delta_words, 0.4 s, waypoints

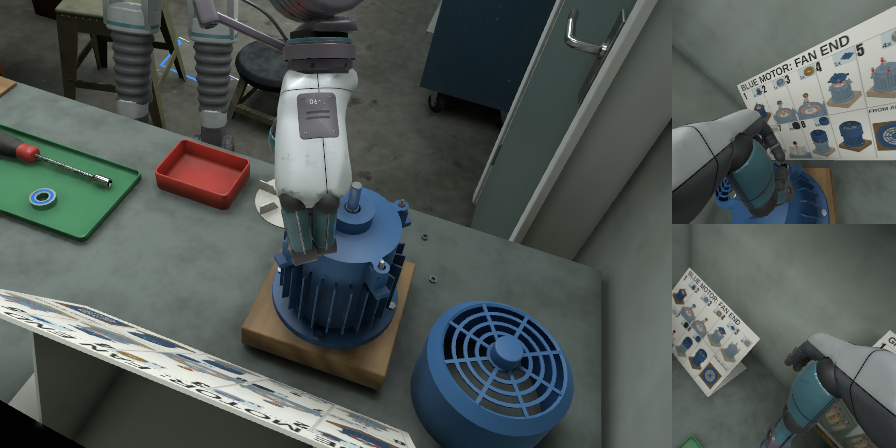R -382 255 433, 0 100 0, -4 0 -100, 119, tips 21 -14 152, 30 130 154, 6 130 155. L 13 436 380, 1 100 4, -19 -3 98, 2, tips 24 -42 133, 27 -74 135, 9 -54 93. Base. Camera 621, 9 73 67, 99 -12 0

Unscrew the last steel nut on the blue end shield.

R left 1 down 2 tipaway 0 L down 2 tipaway 2 cw 30 tipleft 1 open 1t500500500i500500501m500500500 B500500500
